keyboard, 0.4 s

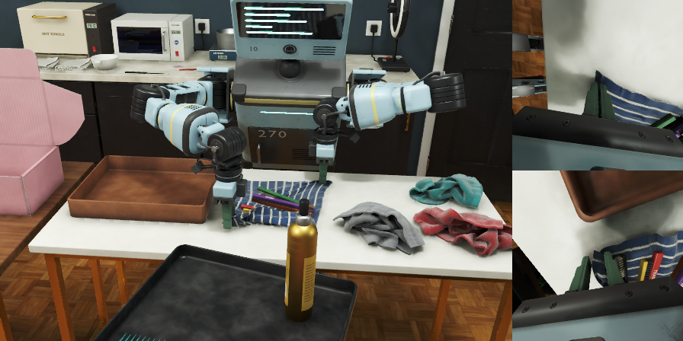R -64 656 1093, 1 100 -1, 18 1 98, 24. L 202 658 1338, 0 100 0, -11 0 -99, 2. Base. Camera 1477, 0 43 90, 100 -1 0

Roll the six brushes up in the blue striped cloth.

R> a1 r3 s2 z3 L> z2
